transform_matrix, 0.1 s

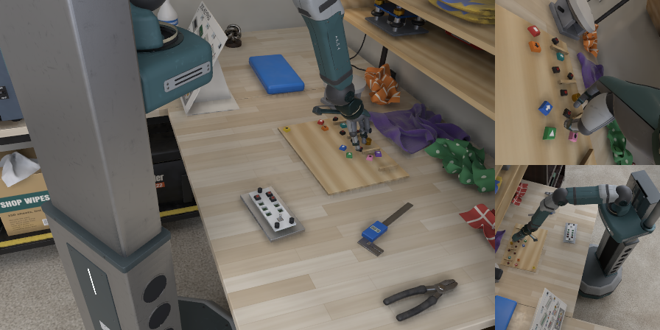R 659 -210 37, 0 -28 -96, 100 3 0, 17, tips 15 24 125, 15 69 126, 6 44 74. Base. Camera -430 -616 761, 64 49 -59, 62 -79 2
matrix: -0.026 1.000 0.003 0.659 0.959 0.026 -0.283 -0.210 -0.283 -0.004 -0.959 0.037; gripper: 0.017; thumb: 0.015 0.024 0.125; index: 0.015 0.069 0.126; middle: 0.006 0.044 0.074
base: 0.000 0.000 0.000

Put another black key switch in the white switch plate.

matrix: -0.026 1.000 0.005 0.659 0.958 0.027 -0.286 -0.209 -0.286 -0.003 -0.958 0.026; middle: 0.006 0.043 0.073
